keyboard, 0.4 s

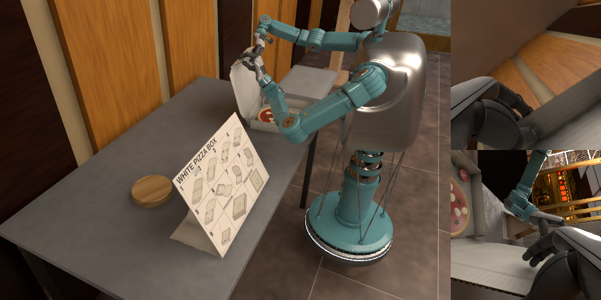R 119 646 1656, -56 77 -32, 19 -25 -95, 72, tips 15 3 125, 21 90 126, 4 90 125. L 67 577 1490, -83 -8 56, -7 100 3, 0, tips 17 -40 123, 24 -54 125, 4 -52 124. Base. Camera 885, -1 59 81, 100 2 0

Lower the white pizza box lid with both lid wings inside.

L> f1 w1
